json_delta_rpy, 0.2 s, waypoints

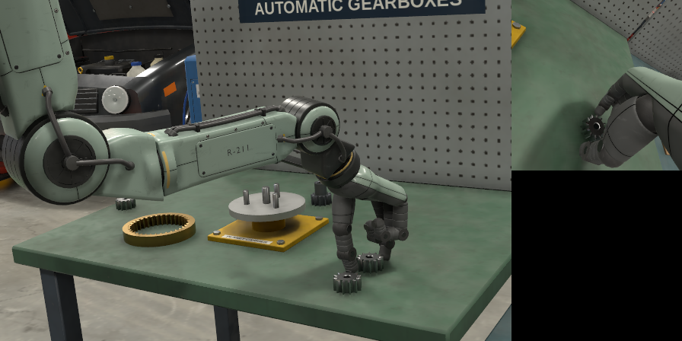R 545 -172 21, 0 0 -100, 95 -32 0, 32, tips 19 21 149, 19 92 150, 8 53 90, -13 48 80. Base. Camera -439 -682 456, 79 57 -25, 56 -82 -8

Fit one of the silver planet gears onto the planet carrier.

{"arm": {"position": {"x": 0.5, "y": -2.3, "z": -1.1}, "rotation": {"roll": -0.1, "pitch": 0.3, "yaw": 1.9}, "grip": 0.20, "thumb": {"thumb_x": 1.0, "thumb_y": 8.6, "thumb_z": -1.0}, "index": {"index_x": 1.0, "index_y": -7.1, "index_z": -1.0}, "middle": {"middle_x": -0.1, "middle_y": -0.5, "middle_z": -1.5}, "ring": {"ring_x": 0.0, "ring_y": 0.0, "ring_z": -0.9}}, "base": {"forward": 0.2, "left": 0.0, "turn_left": 0.0}}
